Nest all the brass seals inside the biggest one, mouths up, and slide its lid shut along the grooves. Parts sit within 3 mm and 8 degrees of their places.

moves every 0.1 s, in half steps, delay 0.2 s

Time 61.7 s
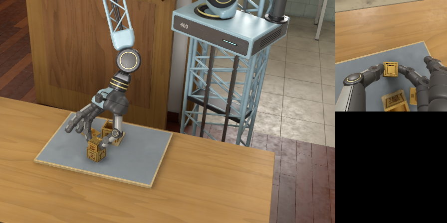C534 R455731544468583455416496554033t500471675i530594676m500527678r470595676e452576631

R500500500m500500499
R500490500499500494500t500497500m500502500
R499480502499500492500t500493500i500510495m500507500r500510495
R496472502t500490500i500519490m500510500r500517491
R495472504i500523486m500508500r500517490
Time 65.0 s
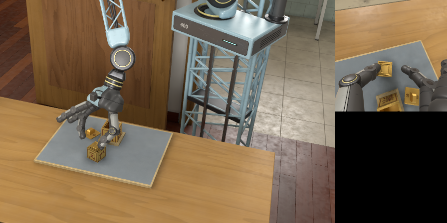C534 R453732545469584455415497553054t500460676i530624657m500538678r470625657e452576633

R508526496
R502526497
R501522498
R502514501
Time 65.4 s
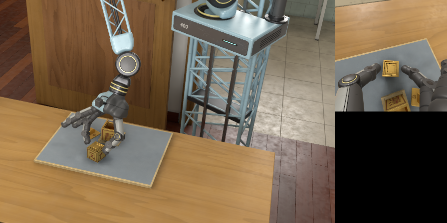C534 R456737544469584456415496553054t500460676i530624657m500538678r470625657e450581630

hold
R499502502
hold
hold
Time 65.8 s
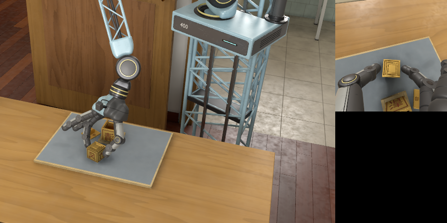C534 R456739544469584456415496553054t500460676i530624657m500538678r470625657e449583630

hold
Rt500503500m500497500
Rt500507500m500494500
Rt500510500m500490500
Rt500512500m500489500
Rt500502500m500496500
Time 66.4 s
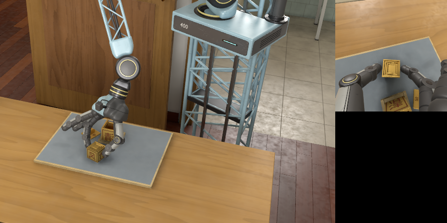C534 R456739544469584456415496553044t500465676i530624657m500533678r470625657e449583630

Rt500512496i500496504m500481493r500495504
Rt500522491i500493506m500465485r500493506
Rt500528489i500493506m500457480r500493506
R502494501i500492506m500459481r500492506
